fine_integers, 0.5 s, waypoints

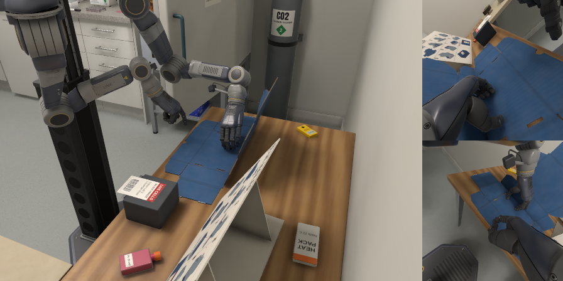R 239 90 872, -24 1 -97, 91 34 -22, 0, tips 34 81 94, 29 114 120, 5 39 68, -10 37 63, -23 37 59. L 471 134 818, 11 -1 -99, 0 100 -1, 53, tips 15 -13 124, 21 -81 125, 4 -80 125, -12 -81 122, -27 -83 109. Base. Camera 792 -844 1507, -31 77 -56, 93 37 -1
23922,9015,87237,-16841,-24019,1952,0,3367,8070,9378,2921,11388,11961,519,3884,6804,-1008,3684,6273,-2310,3724,5899,47116,13415,81763,-24,30304,-191,5255,1522,-1315,12389,2101,-8092,12515,402,-8047,12530,-1241,-8126,12159,-2726,-8345,10937,0,0,0

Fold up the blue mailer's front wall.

23683,8943,83234,-16720,-24097,1985,0,3305,7797,9485,2885,11006,12169,537,4032,6413,-998,3687,5919,-2210,3724,5399,46978,13372,80318,41,30367,4,5018,1424,-1714,12489,2201,-8392,12615,403,-8063,12534,-1244,-8110,12157,-2721,-8332,10939,-14,-6,0
